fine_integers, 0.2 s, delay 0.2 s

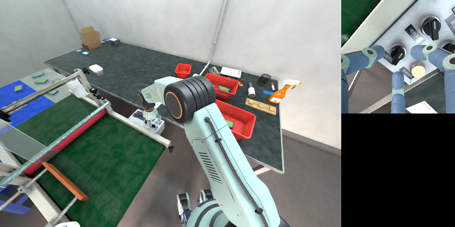R 514 265 91, 0 0 -100, 93 -36 0, 40, tips 0 -28 146, 24 14 147, -24 14 147. Base. Head -7 50. Camera 50 200 734, 64 -8 -77, -13 -99 0
51352,26532,9149,-25849,-17807,36,3959,0,-2820,14634,2361,1366,14673,-2422,1385,14668,0,0,0,-1305,8734

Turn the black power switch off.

51377,26592,7543,-25835,-17838,49,3986,0,-2844,14640,2392,1394,14685,-2461,1397,14678,-13,-4,-1,-1300,8734
